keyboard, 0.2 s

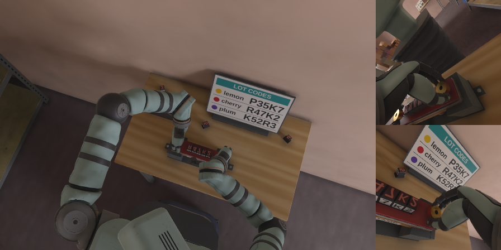R 110 1294 265, -1 100 0, 64 1 77, 24, tips 13 21 105, 21 57 106, 5 57 105. L -55 1292 321, 0 100 0, 9 0 100, 24, tips 13 -20 105, 21 -56 106, 5 -56 105. Base. Camera 2256, -1 96 29, 100 1 0

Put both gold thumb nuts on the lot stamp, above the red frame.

R> w1 q12 z3 thumb 0 -2 0 index 0 2 0 middle 0 2 0 L> q12 z3 thumb 0 2 0 index 0 -2 0 middle 0 -2 0
